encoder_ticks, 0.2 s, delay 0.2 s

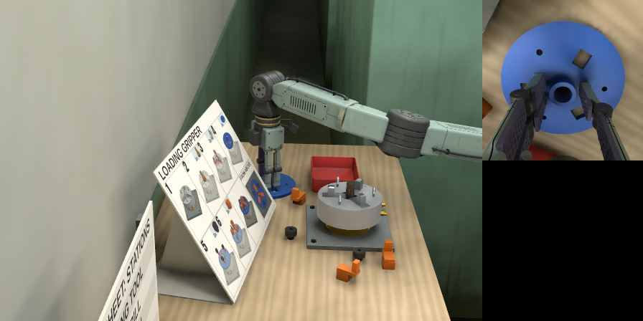R joints -45 104 91 64 -103 -95 -67, 847 135 886, 0 0 -100, 74 -67 0, 40. Torso joints 586. Base. Camera 291 1678 1656, 34 -85 -40, -93 -38 0
1537,3233,3086,2777,875,965,1283,40,586,0,0,2048

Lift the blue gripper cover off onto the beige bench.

1508,3260,3058,2803,858,935,1250,23,586,0,0,2048
